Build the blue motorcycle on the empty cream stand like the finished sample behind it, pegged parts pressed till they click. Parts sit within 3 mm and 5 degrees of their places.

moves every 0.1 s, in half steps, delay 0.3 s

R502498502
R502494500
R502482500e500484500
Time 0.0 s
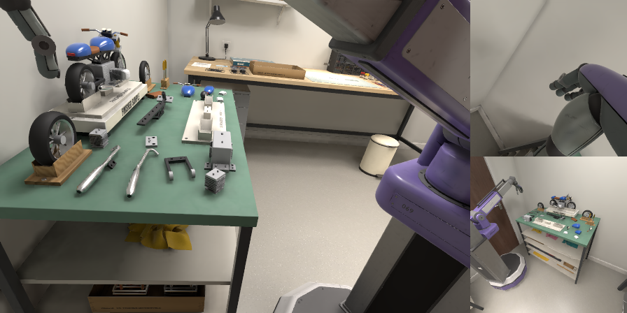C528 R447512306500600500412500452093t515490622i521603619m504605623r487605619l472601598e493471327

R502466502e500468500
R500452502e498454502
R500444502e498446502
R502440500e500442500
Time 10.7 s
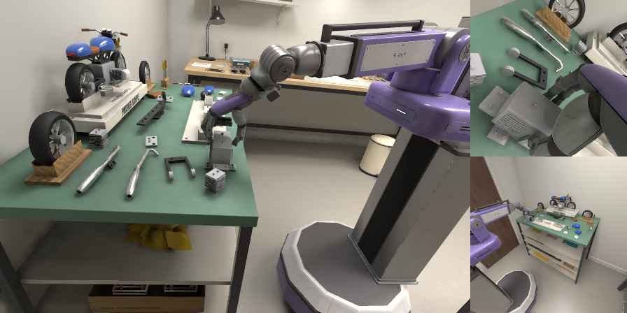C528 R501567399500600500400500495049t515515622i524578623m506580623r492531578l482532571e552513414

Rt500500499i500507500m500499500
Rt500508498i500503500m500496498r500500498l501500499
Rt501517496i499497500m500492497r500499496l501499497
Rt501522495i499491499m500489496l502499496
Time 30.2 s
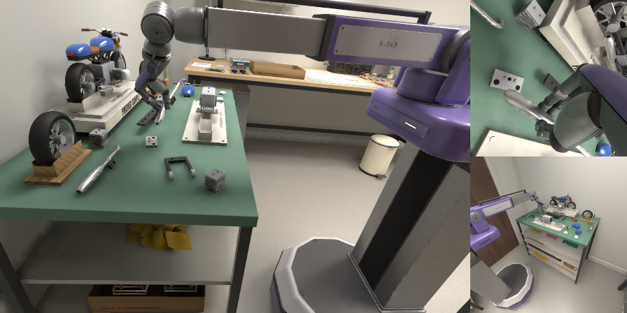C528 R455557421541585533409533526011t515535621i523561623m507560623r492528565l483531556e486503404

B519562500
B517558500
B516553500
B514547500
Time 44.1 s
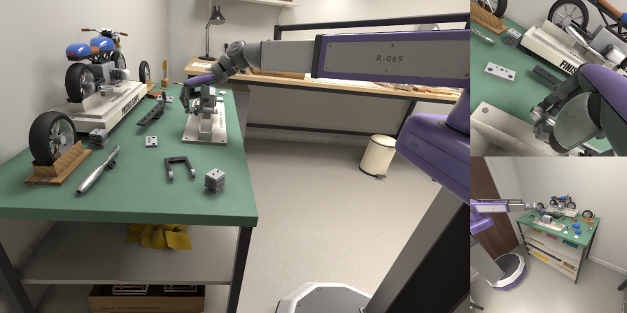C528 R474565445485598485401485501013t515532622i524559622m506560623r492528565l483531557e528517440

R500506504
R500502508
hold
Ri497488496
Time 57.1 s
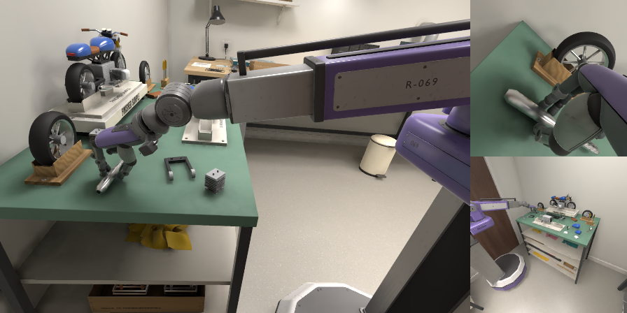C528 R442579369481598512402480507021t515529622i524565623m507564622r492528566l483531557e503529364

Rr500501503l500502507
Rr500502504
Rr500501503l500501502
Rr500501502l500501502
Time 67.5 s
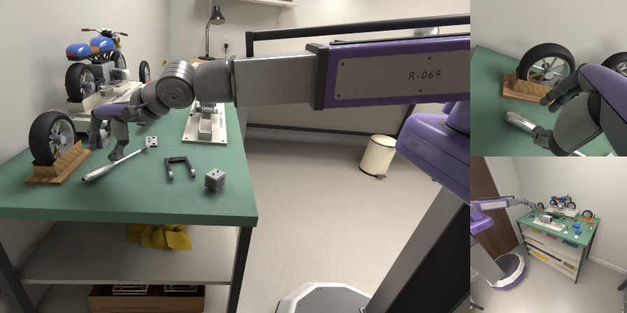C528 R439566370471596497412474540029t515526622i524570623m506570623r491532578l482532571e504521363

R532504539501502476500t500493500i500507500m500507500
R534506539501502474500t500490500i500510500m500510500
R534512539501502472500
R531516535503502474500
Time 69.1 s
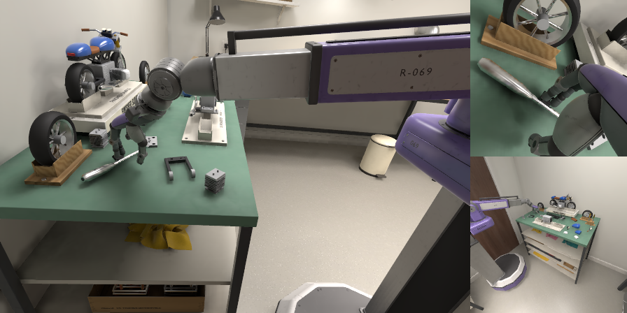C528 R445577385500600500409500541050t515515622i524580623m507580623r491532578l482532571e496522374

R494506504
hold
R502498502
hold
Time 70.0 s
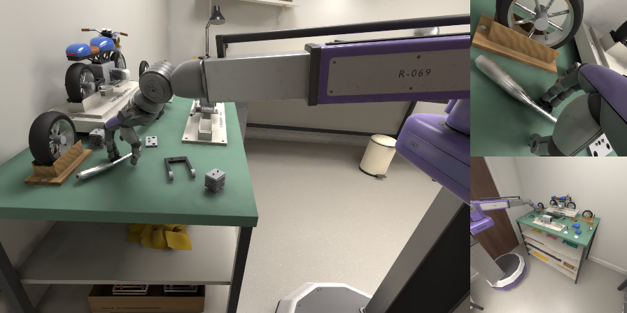C528 R441579387500600500409500541050t515515622i524580623m507580623r491532578l482532571e492524376

R500482500
R502476502
R502472502
R502472502
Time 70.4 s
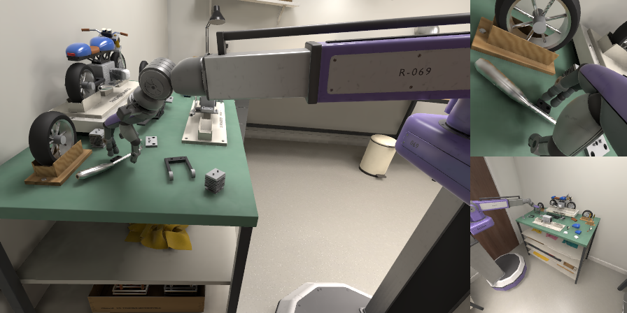C528 R441577387500600500409500541050t515515622i524580623m507580623r491532578l482532571e492523375

R502480500
hold
hold
hold
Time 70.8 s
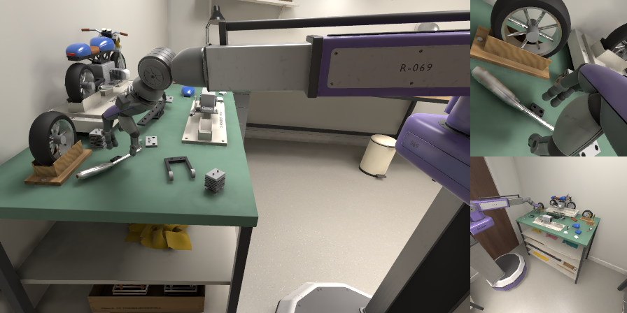C528 R441572387500600500409500541050t515515622i524580623m507580623r491532578l482532571e492518376

R492492488494500498500t500505500m500496500
R483484475490500496500t500507500i500497500m500493500
R477480467486500497500t500506500i500493500m500494500
R477480467486500497500i500492500m500494500
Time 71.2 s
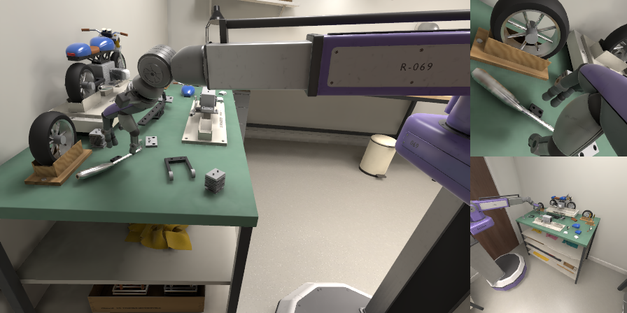C528 R441571387500600500409500541050t515515622i524580623m507580623r491532578l482532571e493518375

R477480467486500497500t500503500i500493500m500495500
R477480467486498499500i500495500
R479482471486498499500t500504500
R483484477488500498500t500505499i500496499m500497499r500499499l501500500
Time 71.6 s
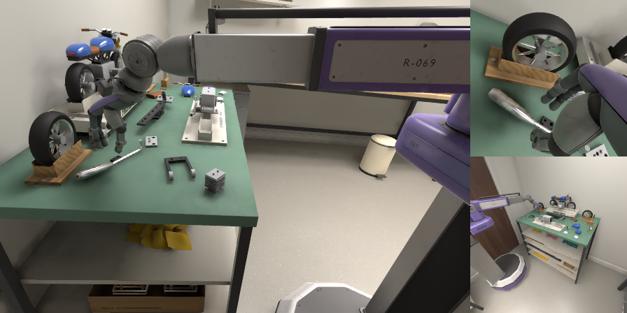C528 R436568380503599490409507541036t515522622i524573623m506572623r491532578l482532571e487514374

R491490486t500502500i500499500m500500499
Rm500501500
Rm500501500
Ri500501500
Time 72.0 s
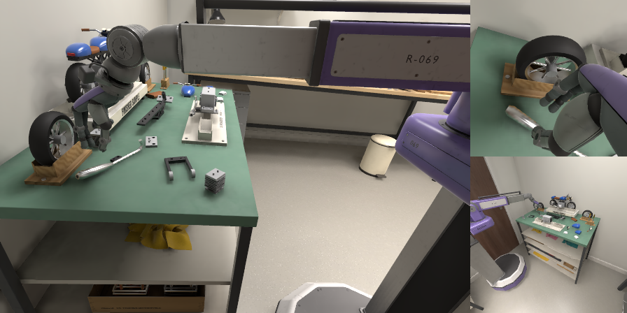C528 R432565374504598482409511540027t515526622i524568623m506569623r491531578l482532570e482511372

hold
R498508496
R491526486
R485542479
R485552477
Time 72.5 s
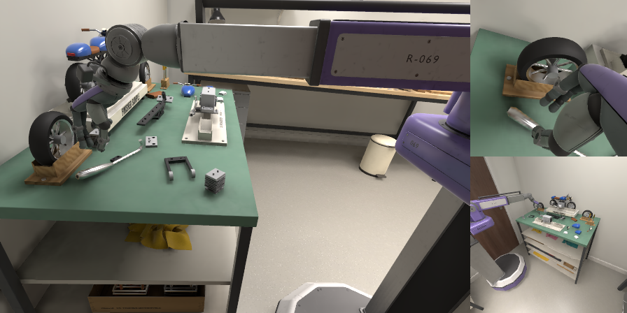C528 R432565373504598481409511540029t515526622i524569623m506569622r491531578l482532570e481510372

R491548480500500500500
R498538488
R502522496t500504500i500495500m500497501
R502512500t500506500i500494500m500496501
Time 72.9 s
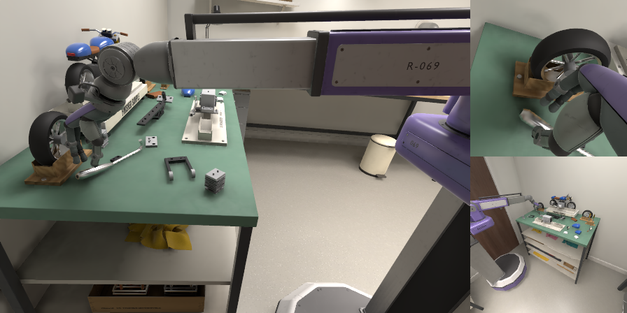C528 R429574369504598482409512540029t515526622i524570623m506569622r491531578l482532570e479517369

R504504500i500493500m500496501
Rt500505500i500493499m500494500
Rt500505500i500494499m500493500
Rt500500499i500499500m500493500
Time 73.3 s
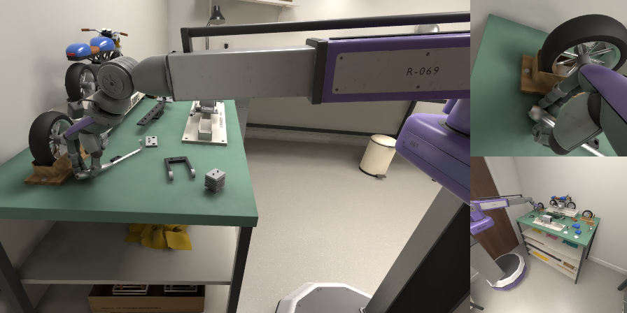C528 R428579368504598482409512540021t515530622i524565623m506567623r491531578l482532570e478522368

Rt500502499i500499500m500498499
Rt501510497i499496499m500497498r500500499
Rt502518494i499492498m499494496r500499496l501500497
Rt502521492i498490497m499491496l502499496
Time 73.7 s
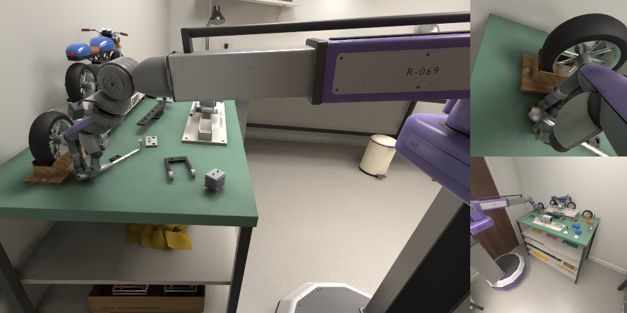C528 R429579368504598482409512540016t515530623i524561623m507561624r491531578l482532570e478523367

Rr500499496
Rt502519493r500499496l502500496
Rr500499496l501499496
Rr500499496
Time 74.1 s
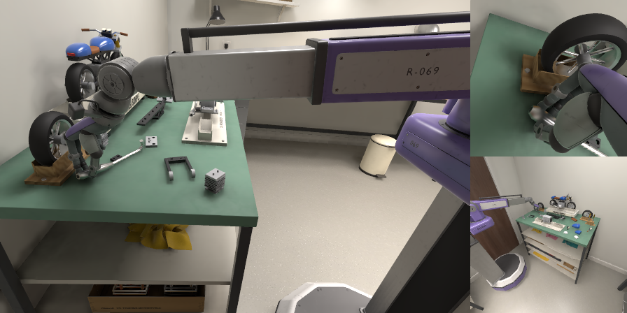C528 R429579368504598482409512540013t515532622i524561622m506561623r491530575l483531567e478523367

Rr500499496l501499496
R502496502r500499496
R504480502
R512460506500498500500r500499496l500501498
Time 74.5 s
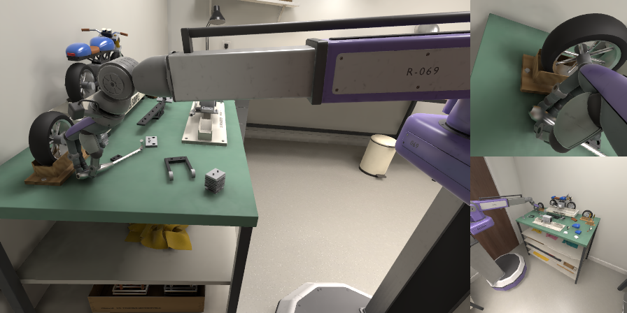C528 R429579368504598482409512540013t515532622i524560622m506561623r492529572l483530562e478523367

R533442519498496502500
R555432536498494504500r500500496
R576432549498492504500l500501499
R588434558498490502500
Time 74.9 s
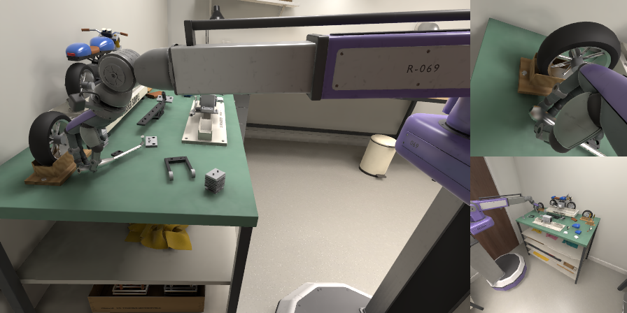C528 R430574369505598482409512539013t515532622i524560622m506561623r492528568l483530559e479519368

R593442564498488502500
R593448568498490504500r500500497
R595456572498490504500
R593462574500490502500
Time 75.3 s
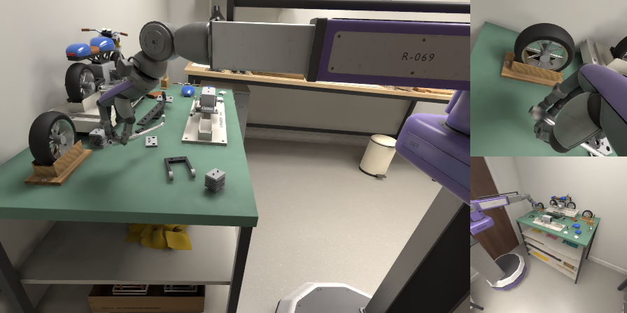C528 R445560379503598480406510534013t515532622i524560622m506561623r492528566l483531557e494508377

R593470576500490500500
R593474580500490502500
R594478584500490502500
R592484586500488502500
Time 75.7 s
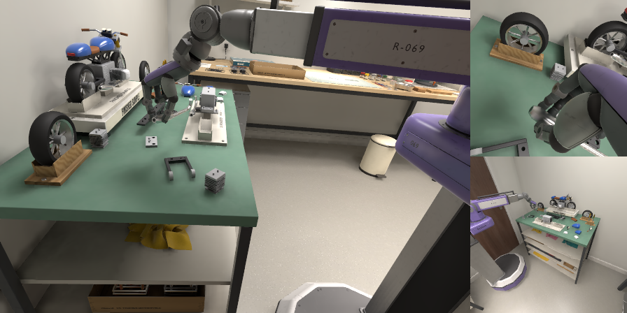C528 R465552394502598480404507527013t515532622i524560622m506561623r492528564l483531557e513501391

R588490589500486502500
R584496591500486502500
R580506597500484500500
R570516599502482500500
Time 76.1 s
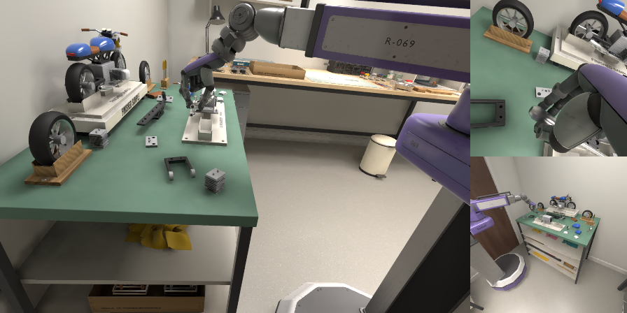C528 R483548412501598480402505519013t515532622i524560622m506561623r492528564l483531557e531498406

R554528600502480502500
R538538593502480502500
R517544577502482502500
R498548560502484500500
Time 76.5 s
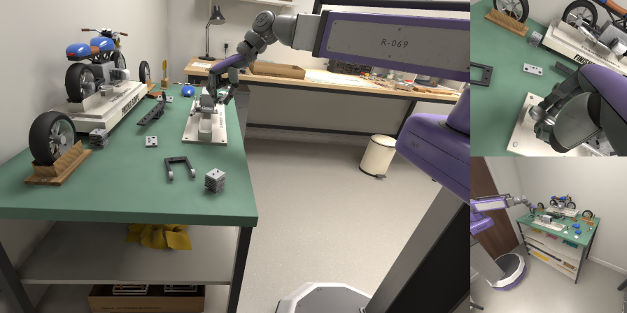C528 R499550432502598480400503507013t515532622i524560622m506561623r492528564l483531557e544499424

R487542535
R486536513
R492518498
Rt501518493r500501498l501500500
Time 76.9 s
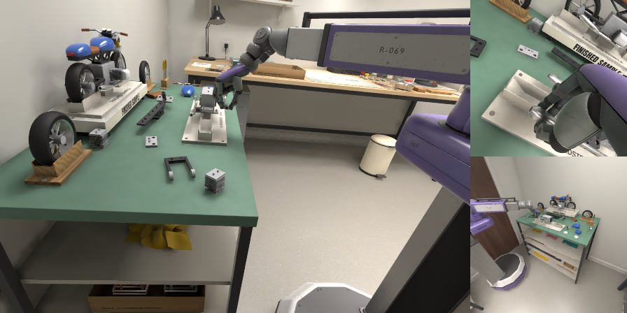C528 R501559447503598481400502494013t515532622i524560622m506561623r492528564l483531557e545507442

hold
hold
hold
hold
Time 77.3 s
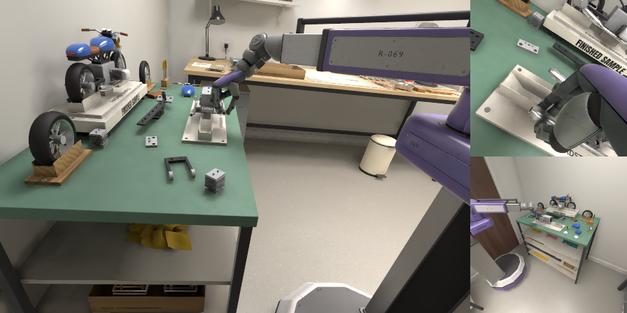C528 R500563447503598481400502494013t515532622i524560622m506561623r492528564l483531556e543511444

R500500498
hold
hold
R500498498
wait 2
R498500498502500492500
R494500498505500486500
R492504498505500486500
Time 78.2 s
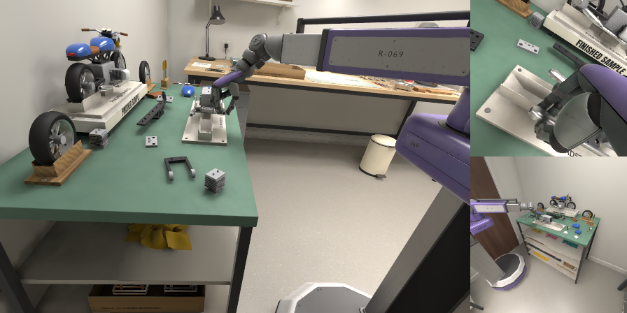C528 R499563447503598481400502494013t514532622i524560622m506561623r492529564l483531556e543511443

R492506498504500490500
hold
hold
hold
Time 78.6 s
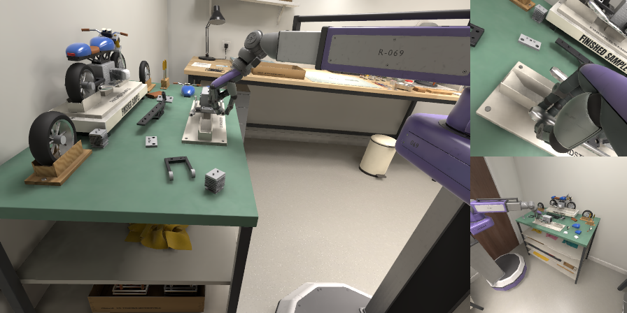C528 R499563447510598484401510495013t514532622i524560622m506561623r492529564l483531556e539510442

R500500498500502500500
R498502498
R498506498500502498500
R500508500498502498500
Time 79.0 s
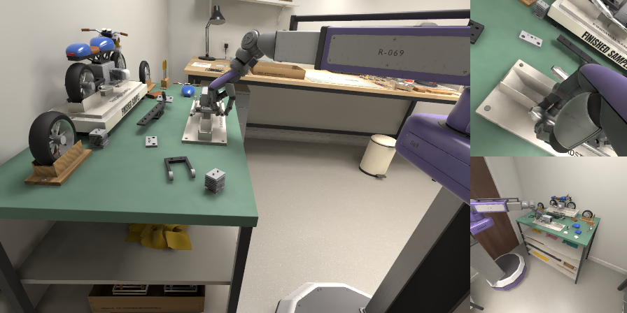C528 R498564447513598485401512495013t514532622i524560622m506561623r492529564l483531556e537510442

R500510500496500500500
R500508502494500500500
R500504504
R500502508
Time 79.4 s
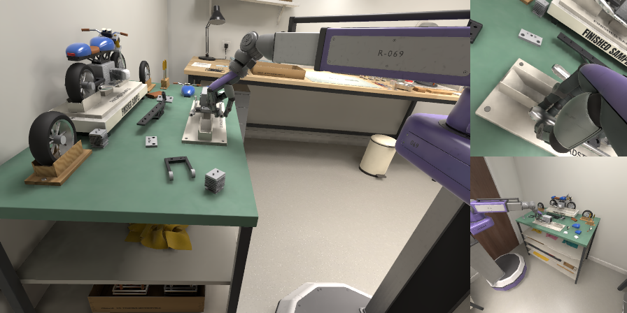C528 R498565447513598483401513496013t514532622i524560622m506561623r492529564l483531556e536511442

hold
hold
R500500504
hold
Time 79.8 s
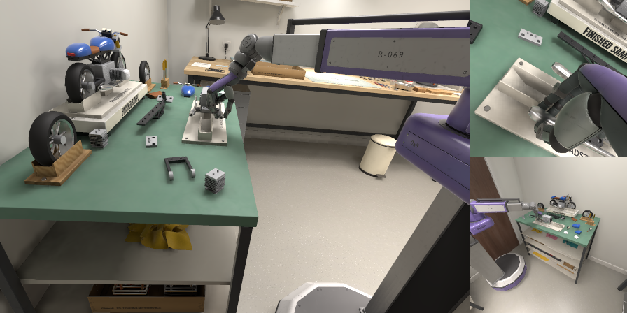C528 R498566447513597481401513496013t515532622i524560622m506561623r492529564l483531556e536512444

hold
R500500500
R500500498t501514495i499493498m500494497r500500499
Rt500505498i500498499m500498499
Rt501500500i500501500m500501500r499500500
Rt500499500r499500500
Ri500501500m500501500r500500499
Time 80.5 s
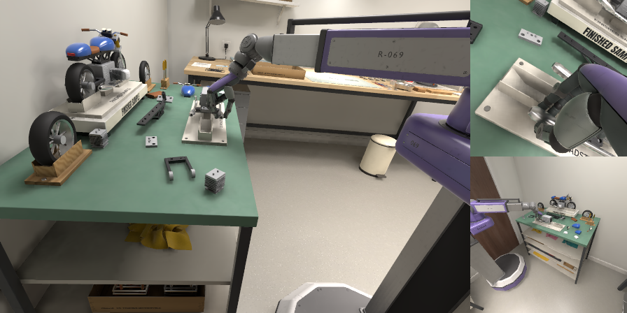C528 R498566447513597481401513496014t515532622i524560622m506561623r492529564l483531556e536512444

Rt500499500i500501500m500501500r500500499
Rt500497500i500503500m500503500
Rt500495499i500506500m500506500r500500503l500499504
Rt500496500r500499505l499500505
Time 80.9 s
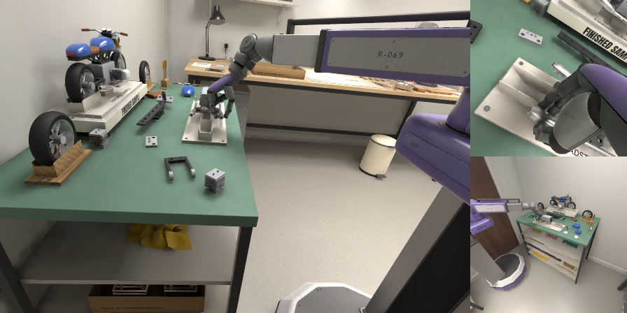C528 R497567447513597481401513496017t515530622i524562622m506562623r492529564l483531556e536512444

Rt500498500r499501509l500500509
R502496498i500501501r499501506l500500505
R500480502t500501500r499501504l500501508
R498466506t500499500i500502500m500502500r500501503l500501506
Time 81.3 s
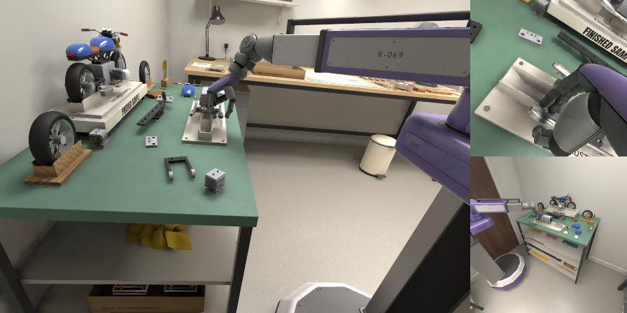C528 R497567447513597481401513496027t515526622i524567622m506568623r492528568l482531560e536512444

R500462506498500502500t500495500i500506500m500506500r500501503
R506466504496500506500t500491500i500509500m500509500r500501502
R519468513496500510500t500489500i500511500m500511500r500501502l500501502
R529468527497500516500t500490500i500509500m500509500l500501502
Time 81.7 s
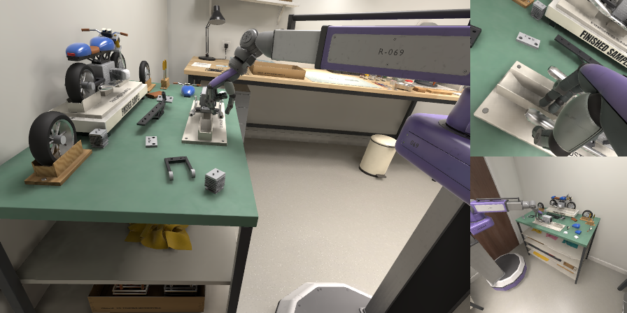C528 R497562448513597481401513496028t515526622i524569623m506569623r492530575l482531567e536509444

R538474544499502530500
R542482556504504544500
R536498559508506548500
R526514553512506546500
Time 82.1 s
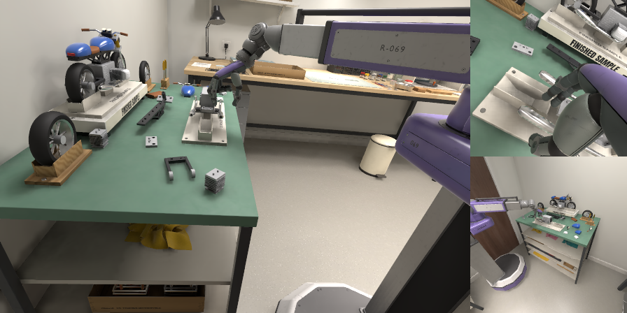C528 R501556452504598479400503495052t515514622i524581623m506581623r492531578l482532570e541505448

R514530547516504543500
R504540542516504541500
R495544530515504533500
R489540518513502523500
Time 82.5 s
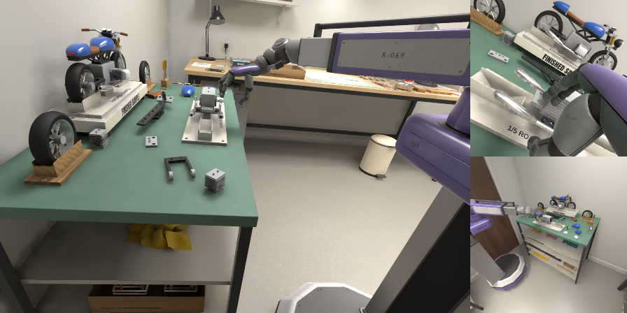C528 R506556464471594485405470498055t515512622i524582623m506582623r492531578l482532570e559512454

R486532507511502514500
R486526501506502510500
R488524496504500506500
R492524496502500504500
